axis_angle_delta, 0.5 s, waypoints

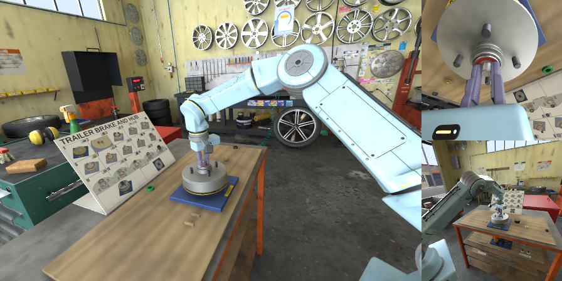R 664 49 134, 0 -1 -100, 5 100 -1, 16. Base. Camera 137 382 451, 76 -55 -36, -61 -79 -8

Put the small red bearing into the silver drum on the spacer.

position: 0.0 0.0 -1.2; rotation: -0.70 0.30 0.65 0.1
base: 0.0 0.0 0.0
